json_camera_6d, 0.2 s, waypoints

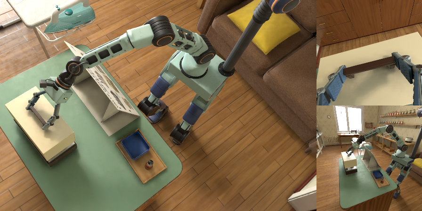R -496 46 1335, -64 71 30, -67 -70 24, 103. Camera 1511, 16 -43 -89
{"arm": {"position": [-0.496, 0.046, 1.335], "rotation": [-0.379, 0.046, -0.924, -0.669, -0.703, 0.239], "gripper": 0.103}}

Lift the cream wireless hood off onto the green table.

{"arm": {"position": [-0.479, 0.030, 1.278], "rotation": [-0.375, 0.044, -0.926, -0.671, -0.702, 0.239], "gripper": 0.091}}
